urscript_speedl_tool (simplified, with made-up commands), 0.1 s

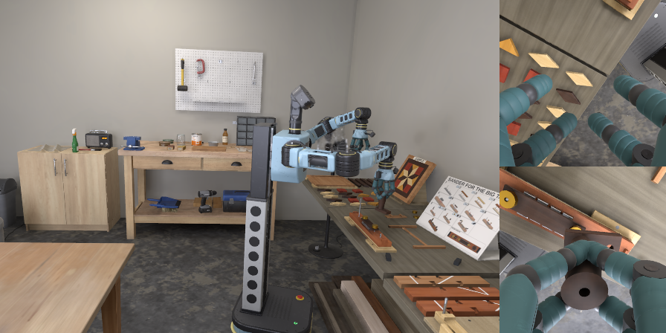R 629 448 1527, 2 100 -1, 54 -2 -84, 0, tips 20 0 129, 19 6 131, -19 2 129, -19 -4 130. L 627 313 1924, 0 100 -1, -84 0 -55, 48, tips 19 32 131, 19 -32 131, -19 -13 131, -19 12 131. Base. Camera 660, 1 21 98, 100 -4 0

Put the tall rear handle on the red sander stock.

right: speedl(in_tool([0.039, -0.287, -0.041, -0.03, 0.00, 0.81]), a=5)
right: rq_move(255)
right: set_thumb([0.000, 0.000, 0.000])
right: set_index([0.000, 0.000, 0.000])
right: set_middle([0.000, 0.000, 0.000])
right: set_ring([0.000, 0.000, 0.000])
left: speedl(in_tool([0.000, 0.000, 0.000, 0.00, 0.00, 0.00]), a=5)
left: rq_move(145)
left: set_thumb([0.000, 0.000, 0.000])
left: set_index([0.000, 0.000, 0.000])
left: set_middle([0.000, 0.000, 0.000])
left: set_ring([0.000, 0.000, 0.000])
set_base([0.000, 0.000, 0.00])
